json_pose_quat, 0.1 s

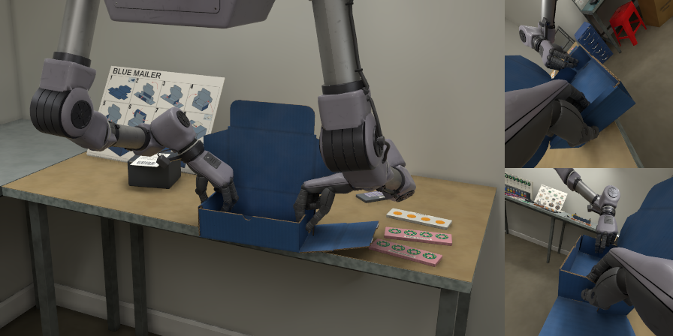R 236 -140 848, -32 21 -92, 3 98 21, 0, tips 14 40 124, 21 52 125, 5 53 125, -12 42 56, -28 39 51. L 236 89 841, 19 6 -98, -14 99 4, 18, tips 15 -31 124, 22 -65 125, 5 -64 124, -12 -41 60, -27 -39 56. Base. Camera -984 -604 1415, 85 42 -32, 44 -90 1
{"right": {"position": [0.236, -0.140, 0.848], "rotation": [0.163, 0.002, -0.981, -0.108], "gripper": 0.000, "thumb": [0.014, 0.040, 0.124], "index": [0.021, 0.052, 0.125], "middle": [0.005, 0.053, 0.125], "ring": [-0.012, 0.042, 0.056], "little": [-0.028, 0.039, 0.051]}, "left": {"position": [0.236, 0.089, 0.841], "rotation": [0.095, -0.066, 0.993, 0.026], "gripper": 0.018, "thumb": [0.015, -0.031, 0.124], "index": [0.022, -0.065, 0.125], "middle": [0.005, -0.064, 0.124], "ring": [-0.012, -0.041, 0.060], "little": [-0.027, -0.039, 0.056]}, "base": [0.000, 0.000, 0.000]}

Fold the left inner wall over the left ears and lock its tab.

{"right": {"position": [0.234, -0.140, 0.843], "rotation": [0.175, -0.001, -0.979, -0.106], "thumb": [0.018, 0.064, 0.113], "index": [0.020, 0.039, 0.120], "middle": [0.005, 0.043, 0.119], "ring": [-0.012, 0.041, 0.057], "little": [-0.027, 0.039, 0.052]}, "left": {"position": [0.234, 0.091, 0.841], "rotation": [0.092, -0.070, 0.992, 0.043], "gripper": 0.000, "thumb": [0.019, -0.062, 0.110], "index": [0.021, -0.048, 0.119], "middle": [0.005, -0.047, 0.117], "ring": [-0.012, -0.042, 0.059], "little": [-0.027, -0.038, 0.055]}}
